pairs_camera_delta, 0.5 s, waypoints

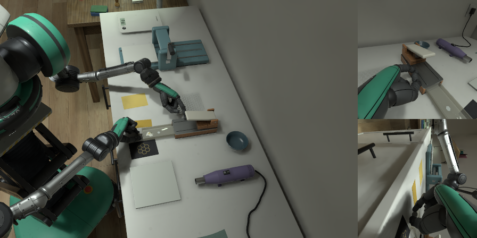R -155 57 1123, 70 22 68, -21 -85 49, 3, tips 16 33 125, 18 57 125, 6 45 63, -10 43 56, -22 42 51. L -37 -8 1169, -1 99 16, -100 -1 -3, 0, tips 32 -78 94, 28 -109 121, 5 -41 64, -10 -38 59, -22 -37 55. Camera 1815, 6 -60 -80

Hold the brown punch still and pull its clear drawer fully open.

R: position x=+0 y=+1 z=+0 rotation rx=+0.0 ry=+0.0 rz=+0.1 grip=+12 thumb thumb_x=+0 thumb_y=-8 thumb_z=-1 index index_x=-1 index_y=+9 index_z=+0 middle middle_x=+0 middle_y=+0 middle_z=+6 ring ring_x=+0 ring_y=-3 ring_z=+5 little little_x=+0 little_y=-1 little_z=+4 | L: position x=-2 y=+4 z=+2 rotation rx=+0.2 ry=-0.7 rz=+1.1 thumb thumb_x=+0 thumb_y=+0 thumb_z=+0 index index_x=-2 index_y=+9 index_z=+3 middle middle_x=+0 middle_y=+0 middle_z=+0 ring ring_x=+0 ring_y=+1 ring_z=+1 little little_x=+0 little_y=+0 little_z=+0
